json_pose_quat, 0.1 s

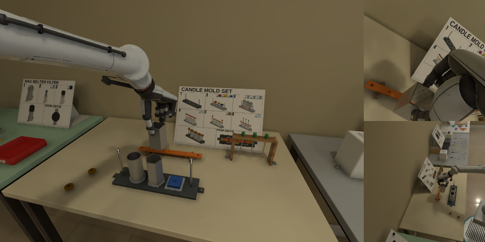R 614 59 178, 0 0 -100, 99 12 0, 29, tips 21 31 176, 22 98 178, 9 64 88, -14 61 80, -31 59 72. Base. Camera 157 -332 495, 77 46 -44, 51 -86 -2
{"arm": {"position": [0.614, 0.059, 0.178], "rotation": [0.002, 0.664, 0.747, 0.001], "gripper": 0.029, "thumb": [0.021, 0.031, 0.176], "index": [0.022, 0.098, 0.178], "middle": [0.009, 0.064, 0.088], "ring": [-0.014, 0.061, 0.080], "little": [-0.031, 0.059, 0.072]}, "base": [0.000, 0.000, 0.000]}

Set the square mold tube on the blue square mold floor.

{"arm": {"position": [0.601, 0.007, 0.171], "rotation": [0.003, 0.648, 0.761, -0.003], "gripper": 0.014, "thumb": [0.024, 0.063, 0.167], "index": [0.026, 0.066, 0.168], "ring": [-0.014, 0.061, 0.079], "little": [-0.030, 0.059, 0.072]}}
